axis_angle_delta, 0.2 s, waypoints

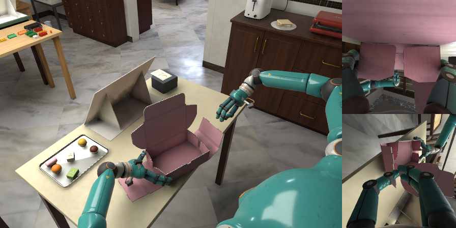R 553 -219 160, -4 77 -64, -3 64 77, 0, tips 0 -7 144, 12 5 145, -12 10 147. L 550 104 35, 3 -89 -46, 100 3 0, 126, tips 0 91 135, 12 -89 137, -12 -89 137. Base. Camera -60 413 897, 65 -40 -64, -51 -86 1

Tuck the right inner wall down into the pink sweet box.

right position: 0.3 -5.7 -6.7; rotation: 1.00 0.04 0.03 9.6; gripper: 0.4; thumb: 0.0 -0.4 0.2; index: 0.0 0.6 0.1; middle: 0.0 -0.1 0.0
left position: 0.0 0.0 -0.1; rotation: 0.73 -0.05 -0.68 0.5; thumb: 0.0 -0.1 0.0; index: 0.0 0.0 0.0; middle: 0.0 0.2 0.1
base: 0.0 0.0 0.0
